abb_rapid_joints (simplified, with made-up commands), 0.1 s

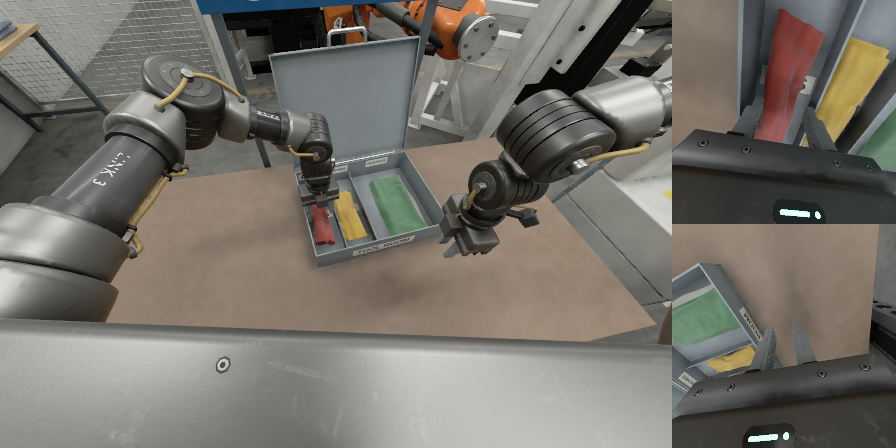R joints 110 36 -114 143 -70 1 96, 356 -237 1031, 0 0 -100, -99 -14 0, 24. L joints 92 2 -124 79 -57 8 7, 545 67 883, 0 0 -100, 31 -95 0, 55. Torso joints 811. Base. Head 2 58. Camera 119 2 1492, 53 2 -85, 4 -100 0
T_ROB_R: MoveAbsJ [110.3,35.5,-114.0,143.2,-69.6,0.6,96.3], v10, fine, tool0;
T_ROB_R: g_MoveTo 24.1;
T_ROB_L: MoveAbsJ [91.7,1.9,-123.9,78.8,-56.8,8.1,6.6], v10, fine, tool0;
T_ROB_L: g_MoveTo 55.1;
Set_torso [810.8];
Set_base [0.0,0.0,0.0];
Set_head [2.1,58.0];

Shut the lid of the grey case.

T_ROB_R: MoveAbsJ [110.2,35.5,-114.1,143.2,-69.6,0.5,96.4], v10, fine, tool0;
T_ROB_L: MoveAbsJ [95.6,3.2,-122.4,82.6,-58.6,9.8,8.3], v200, fine, tool0;
Set_head [2.2,58.1];
